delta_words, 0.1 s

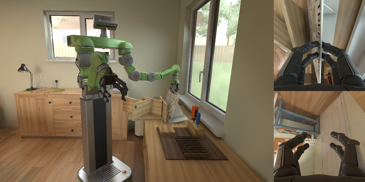R -91 169 690, 43 64 -64, 83 0 56, 62, tips 19 -39 146, 18 39 147, -18 39 147, -18 -39 147. L 408 356 1674, -1 100 0, 100 1 0, 0, tips 18 5 145, 18 -8 145, -18 -8 145, -18 5 146. Base. Camera 1362, 0 20 98, 100 -1 0

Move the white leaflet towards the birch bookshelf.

R right 0 open 1i500500500m500500500r500500500 L right 29 down 8 near 1 tipright 1t500483491i500530481m500529481r500475485 B500500500
